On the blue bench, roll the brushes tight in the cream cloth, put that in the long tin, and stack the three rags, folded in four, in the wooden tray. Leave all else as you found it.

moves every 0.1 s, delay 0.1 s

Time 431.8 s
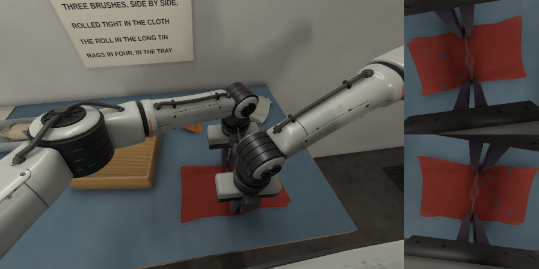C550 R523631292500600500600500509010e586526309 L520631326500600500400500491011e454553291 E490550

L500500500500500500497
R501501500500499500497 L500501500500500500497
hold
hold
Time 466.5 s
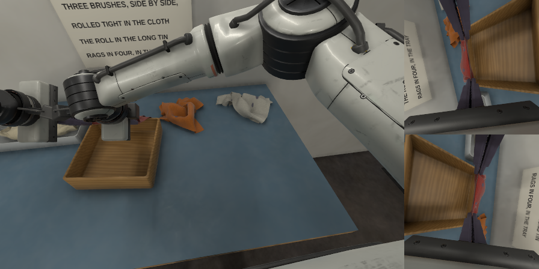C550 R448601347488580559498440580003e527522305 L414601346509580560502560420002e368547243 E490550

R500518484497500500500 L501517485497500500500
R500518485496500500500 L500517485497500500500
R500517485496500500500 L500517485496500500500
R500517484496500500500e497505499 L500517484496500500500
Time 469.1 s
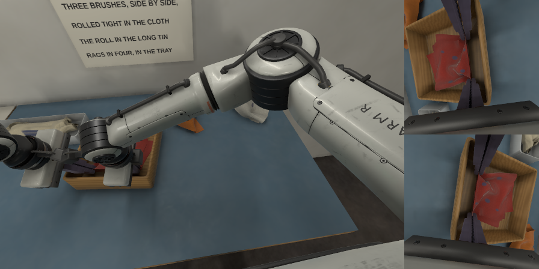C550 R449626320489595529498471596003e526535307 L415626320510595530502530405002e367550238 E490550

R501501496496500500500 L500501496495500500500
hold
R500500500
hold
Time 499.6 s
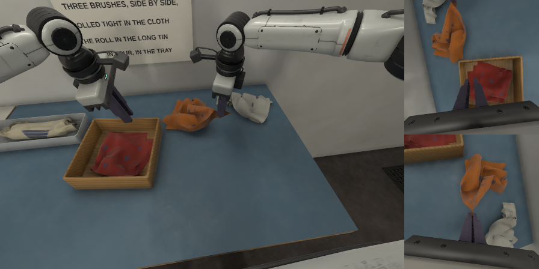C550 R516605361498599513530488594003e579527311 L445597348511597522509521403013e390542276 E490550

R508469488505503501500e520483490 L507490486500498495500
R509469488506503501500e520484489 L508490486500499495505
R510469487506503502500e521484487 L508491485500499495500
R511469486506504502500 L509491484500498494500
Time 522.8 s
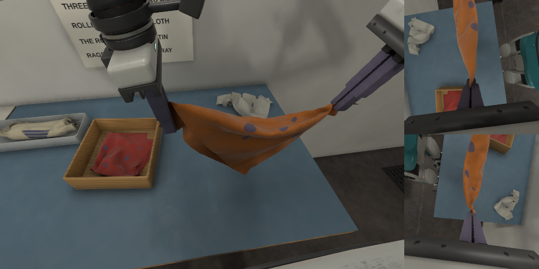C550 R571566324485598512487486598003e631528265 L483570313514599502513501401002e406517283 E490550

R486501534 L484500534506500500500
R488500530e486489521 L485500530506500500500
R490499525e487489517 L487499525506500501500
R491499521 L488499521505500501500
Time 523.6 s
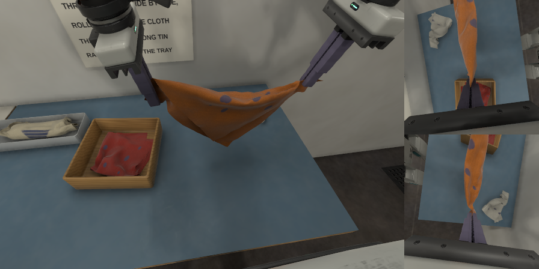C550 R562566345485598511487486598003e620520282 L472570333512598515512514402002e403518282 E490550

R495517503 L493517502e492507497
R497521501 L495521500e492508497
R499522495 L498522495e492509497
R501521489 L501521488e492510497
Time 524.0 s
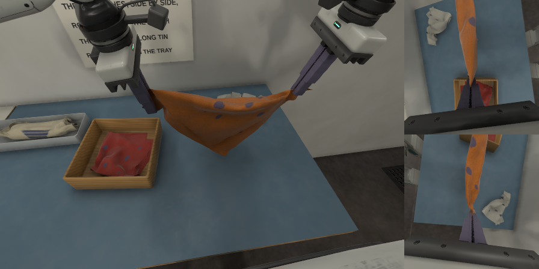C550 R560574345485598512487486598003e620522283 L469578334512598515512514402002e400522281 E490550

R503520481 L503520481e490508495
R504521475 L503521475
R505522473 L503521473
R504522473 L503521473
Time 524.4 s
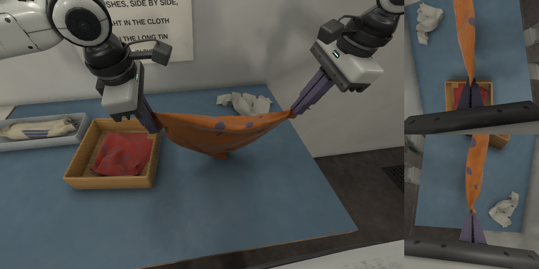C550 R562584336485598512487486598003e625527277 L470588325512598516513514402002e397525280 E490550

R503522475 L504522475
R503522478 L503523478
R503522480499500500500 L503523480499500499500
R503523480498500500500 L503523480
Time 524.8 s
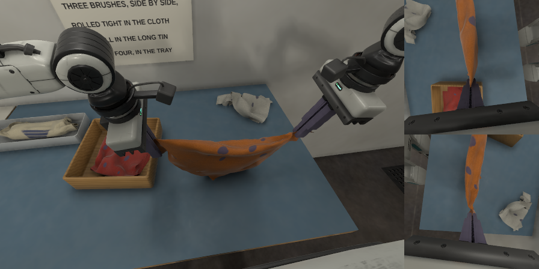C550 R563594326485598512487486598003e630531269 L472598314512598515512514402002e393530278 E490550

R503523479 L503523479498500500500
R503523479498500500500 L503523479498500500500e500507500
R503523479498500500500 L503523479498500500500
R503523479498500500500 L503522480
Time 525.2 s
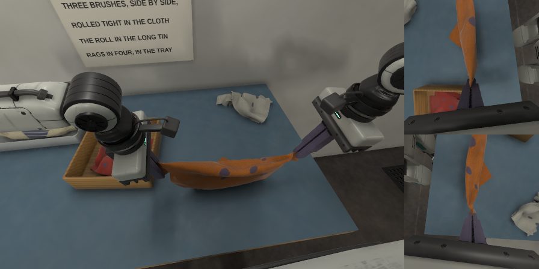C550 R564604316485598510488488599003e632535263 L473608305512598513513512402002e392534277 E490550

R503523478 L503523478499500499500
R504523477498499500500 L503523477498500499500
R503522477 L503523477
R503523477498500499500 L503523476499500500500
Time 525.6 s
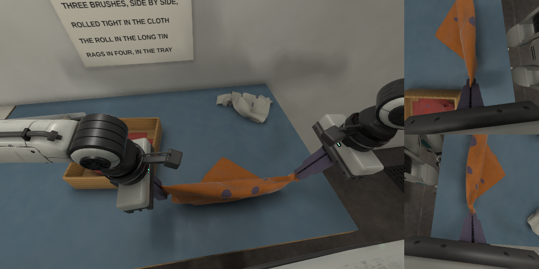C550 R566615305484599507487491599003e635538254 L474620293513599510513509401002e392542277 E490550

R504523476 L504523475499500500500
R503521477499500500500 L504521477498500500500
R502512485499500500500 L502512486
R501504495 L500504496
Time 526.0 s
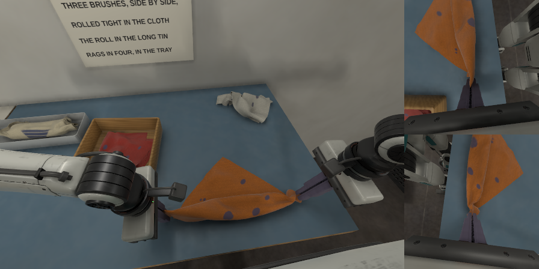C550 R567624296485599505487493599003e636539249 L476628284513599509513507401002e393548277 E490550

hold
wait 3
L500499500500500500510
L500500500500500500509
L500500500
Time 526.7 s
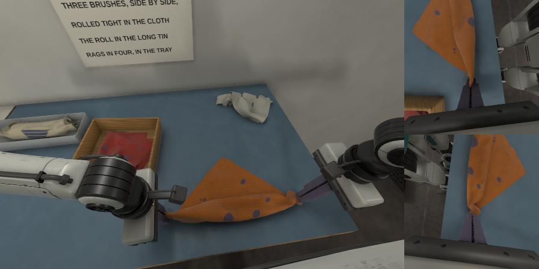C550 R567624296485599505487493599003e636539250 L476628284513599508513507401002e393548277 E490550

hold
hold
hold
L500500500500500500511
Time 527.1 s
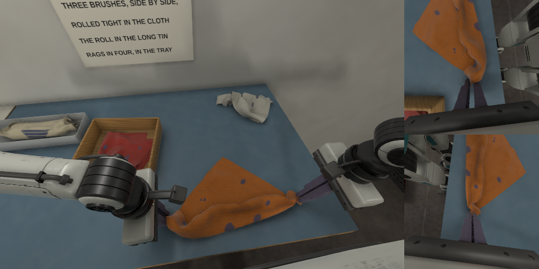C550 R567624296485599505487493599003e636539250 L476628284513599508513507401011e393548277 E490550

hold
hold
hold
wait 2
L495489500500501500500
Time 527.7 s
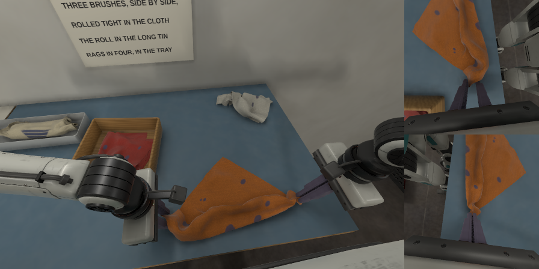C550 R567624296485599505487493599003e636539250 L476628284513599508513507401022e393548277 E490550

L491479499500502500504
L492478499501502500500
L495481500501503501506
L499484503500504501500
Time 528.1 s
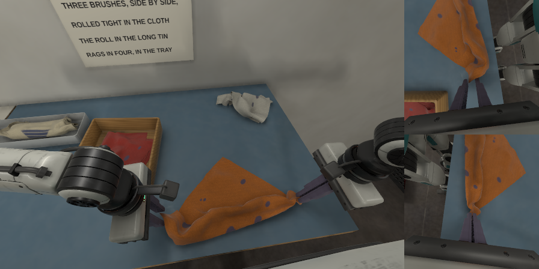C550 R567624296485599505487493599003e636539250 L473621284513599509511507401022e390543275 E490550

L503487505500506501507e503486504
L507488508500509501500e510487508
L511489511501511502500
L514489513501514503500
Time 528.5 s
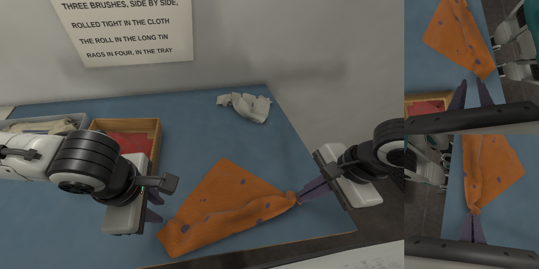C550 R567624296485599505487493599003e636539250 L474615286512599508501508400029e391538277 E490550

L516490515500515503504
L518491517500516503500
L519492518501517502500
L519494518501517502500
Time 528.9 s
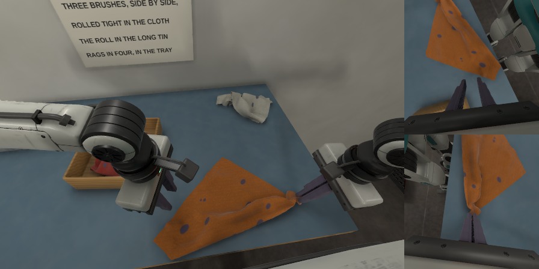C550 R567624296485599505487493599003e636539250 L482610294509599506475508404033e403534284 E490550

L519495518501517503503
L518496517500516502500
L517498516500515502500
L515500515501515502500
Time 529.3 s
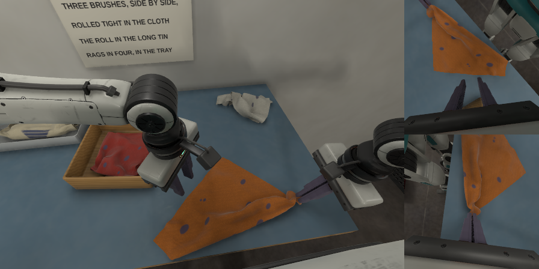C550 R567624296485599505487493599003e636539250 L490608301507600504451507413036e413533289 E490550

L515500514501514501500
L515501514500514501500
L514502514500514501503
L514503513501514501500
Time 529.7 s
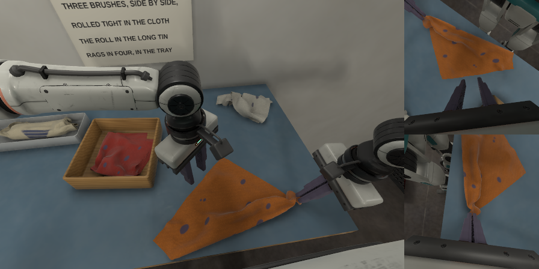C550 R567624296485599505487493599003e636539250 L496608307505600503434505425036e419534291 E490550

L515504513501513502500
L515504513500513502500
L515505513500514501500e519499503
L515506514500514500500e520502503
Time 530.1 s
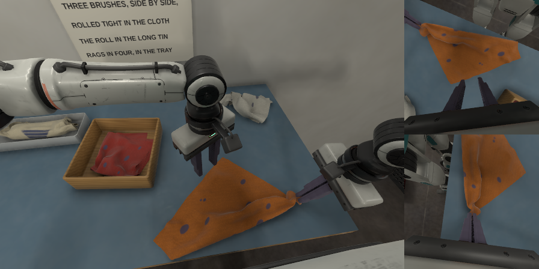C550 R567624296485599505487493599003e636539250 L503610313503600502420503440039e428535293 E490550

L514507514500513501500e520504502
L515508513500513501500
L515508513501514501503
L515510513501514501500
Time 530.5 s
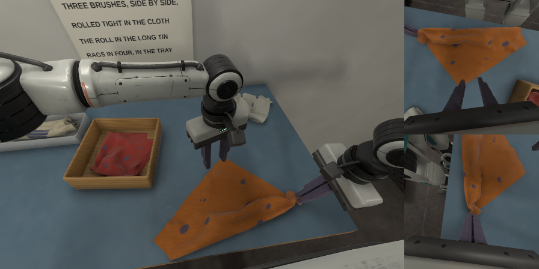C550 R567624296485599505487493599003e636539250 L510613319502600500409502458039e438537294 E490550

L515511513500513501500
L515512513500513500500
L513512512500513500500
L508508508500508500500
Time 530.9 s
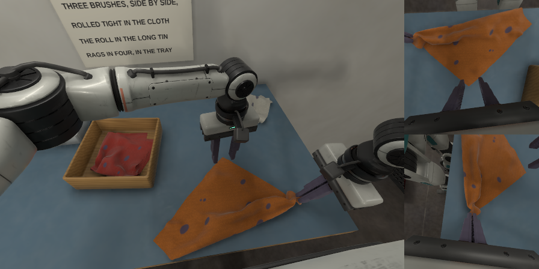C550 R567624296485599505487493599003e636539250 L517618325500600500402500481042e451541293 E490550

hold
hold
hold
L500508501
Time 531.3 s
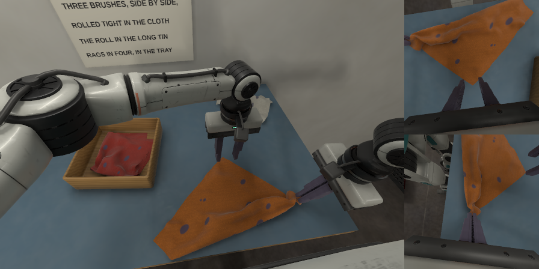C550 R567624296485599505487493599003e636539250 L518620326500600500401500486042e452542293 E490550

L501516502
L501518501500501500500
L501518502
L500518502
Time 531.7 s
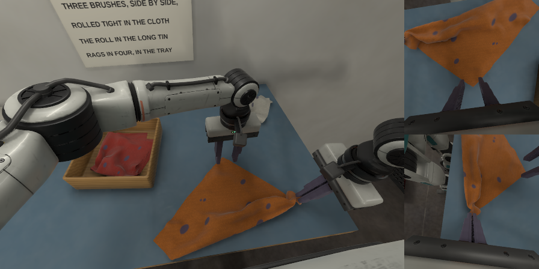C550 R567624296485599505487493599003e636539250 L519625327500600499401500486042e453545293 E490550

L500517502
L501510501500501500500
hold
hold
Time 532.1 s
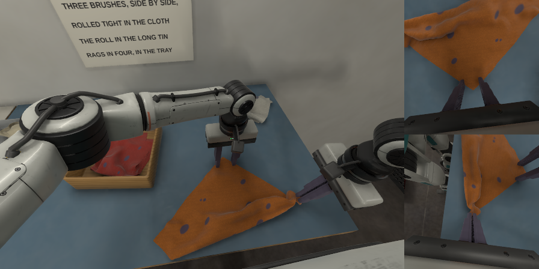C550 R567624296485599505487493599003e636539250 L519631328500600500401500487042e455549292 E490550

L500502500500500500496
hold
L500502500500500500496
L500502500500500500497
hold
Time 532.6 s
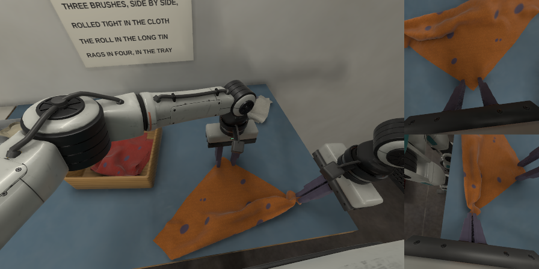C550 R567624296485599505487493599003e636539250 L519631328500600500401500487038e455549292 E490550

hold
L500502500500500500496
hold
L499502500500500500497
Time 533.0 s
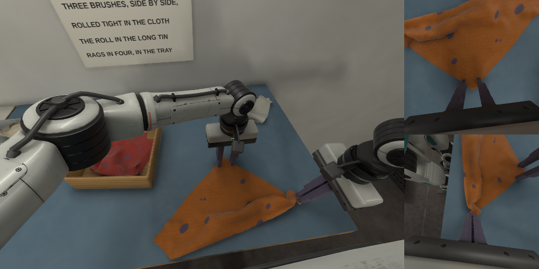C550 R567624296485599505487493599003e636539250 L519631328500600500401500487032e455549292 E490550

hold
hold
L500502500500500500496
hold
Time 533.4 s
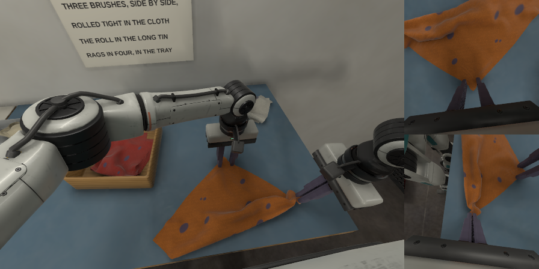C550 R567624296485599505487493599003e636539250 L519631328500600500401500487029e455549292 E490550

L500502499500499500497
hold
L499502500500500500500
hold
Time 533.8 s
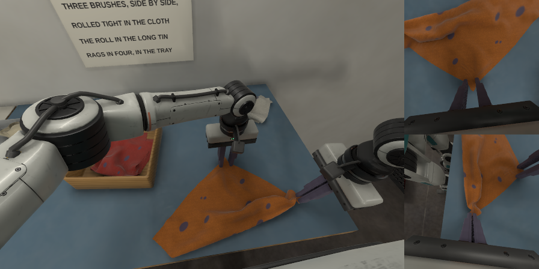C550 R567624296485599505487493599003e636539250 L519631328500600500401500487022e455549292 E490550

L499502500500500500496
hold
L500502500500500500497
hold
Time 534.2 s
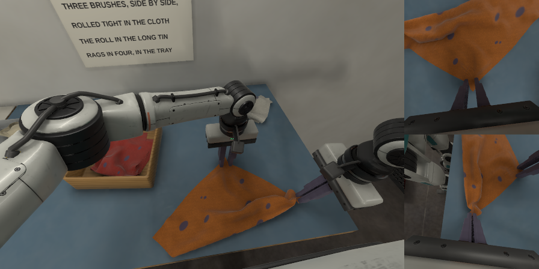C550 R567624296485599505487493599003e636539250 L519631328500600500401500487015e455549292 E490550

hold
hold
L499502500500500500496
hold
L500502500500500500497
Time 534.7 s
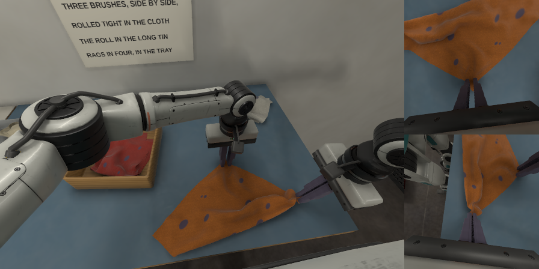C550 R567624296485599505487493599003e636539250 L519631328500600500401500487011e454549292 E490550

hold
L499502499500500500503
hold
hold
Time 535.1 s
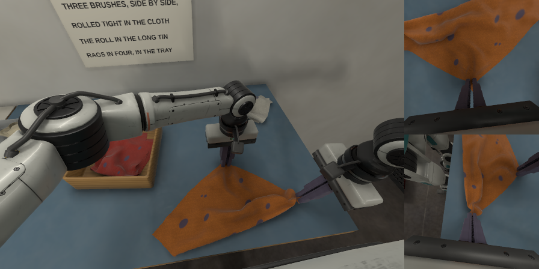C550 R567624296485599505487493599003e636539250 L519631328501600500401501487007e454549292 E490550

L500502500
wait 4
L499502500500500500497
hold
hold
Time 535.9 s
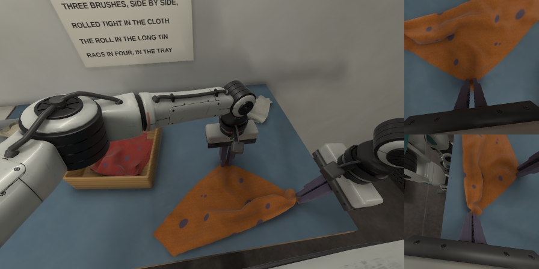C550 R567624296485599505487493599003e636539250 L519631328500600500401501487010e454549292 E490550

hold
L500502500499500501497
hold
L500502499500500500500
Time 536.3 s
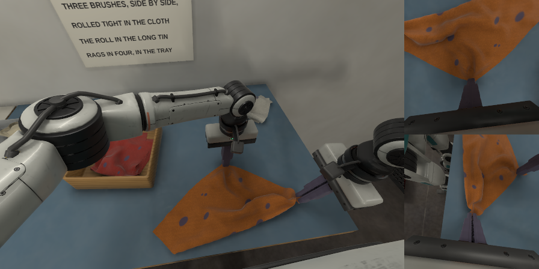C550 R567624296485599505487493599003e636539250 L519631328500600500401500487000e455549292 E490550

hold
hold
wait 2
L500502500500500500511
hold
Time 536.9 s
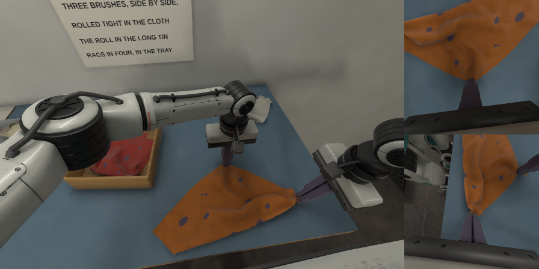C550 R567624296485599505487493599003e636539250 L519631328500600500401500487000e455549292 E490550

hold
hold
hold
hold
L499502500500500500511
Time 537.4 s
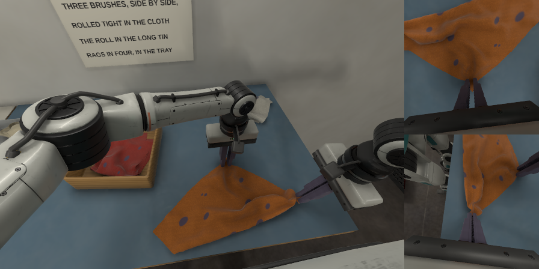C550 R567624296485599505487493599003e636539250 L519631328500600500401500487011e455549292 E490550

hold
hold
hold
L499502500499499500511
hold
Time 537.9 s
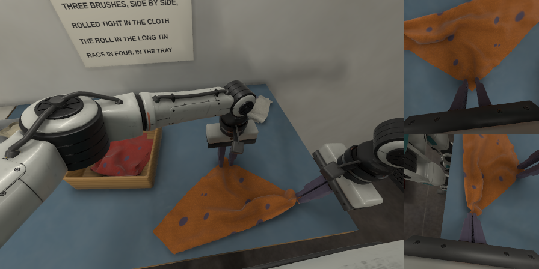C550 R567624296485599505487493599003e636539250 L519631328500600500401500488021e454549292 E490550

L500502499500500500500
hold
L500501499500500500511
Le500498500
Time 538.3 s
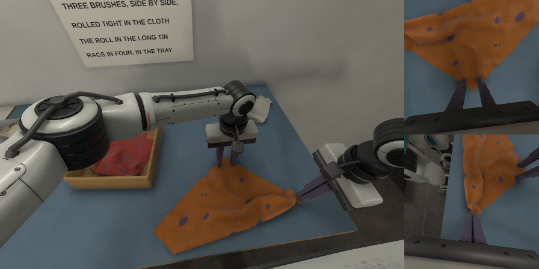C550 R567624296485599505487493599003e636539250 L519631328500600500401500487032e454549292 E490550

hold
hold
hold
hold
L499494500
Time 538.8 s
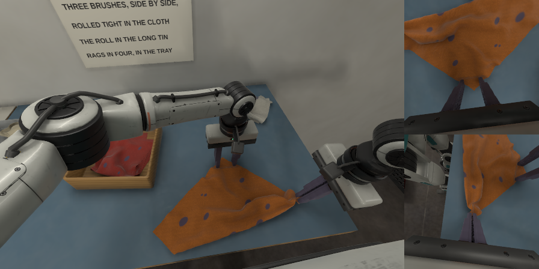C550 R567625296485599505487493599003e636539250 L519632328500600500401500487043e455549292 E490550

L499487500
L499486500500498500500
L500488499500496500500
L499489498500492500500
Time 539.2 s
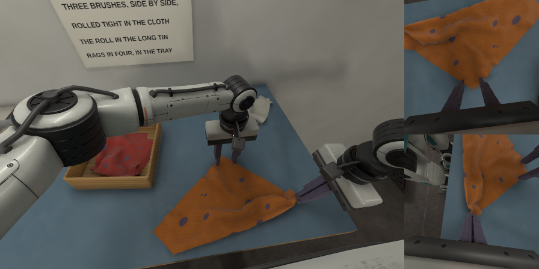C550 R567625296485599505487493599003e636539250 L519627328500600500401500486043e453547292 E490550

L498490496500489500500
L497492495500486500500e495493502
L498495496500485500500e495493501
L499498497499490500500
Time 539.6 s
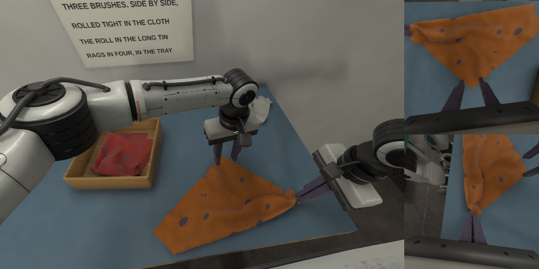C550 R567625296485599505487493599003e636539250 L518623326500600500405500470043e451544293 E490550

L499499499
hold
hold
L501500500501493500500
